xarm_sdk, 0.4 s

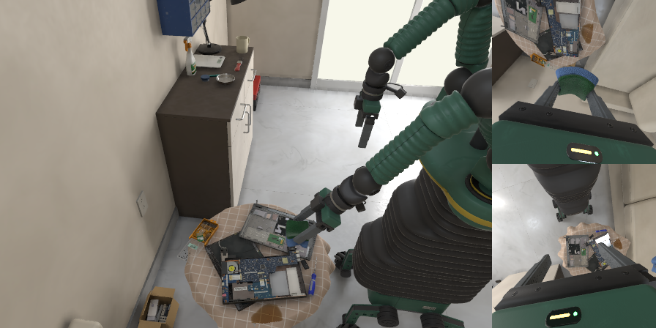R 380 -35 1074, 0 -1 -100, 0 100 -1, 110. L 563 307 948, 57 4 -82, -7 100 0, 63. Base. Camera 616 928 1742, 13 -74 -66, -99 -17 0
right.set_servo_cartesian([380.2, -35.5, 1073.9, -179.7, -0.1, -180.0])
right.set_gripper_position(850)
left.set_servo_cartesian([563.0, 306.7, 948.1, 179.9, 34.8, -176.0])
left.set_gripper_position(486)
base.move(0.0, 0.0, 0.0)

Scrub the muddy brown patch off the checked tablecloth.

right.set_servo_cartesian([380.2, -37.8, 1073.9, -179.9, -0.1, -180.0])
left.set_servo_cartesian([563.0, 304.6, 948.9, 179.6, 34.8, -176.1])
left.set_gripper_position(478)
base.move(-2.2, 39.0, 0.0)
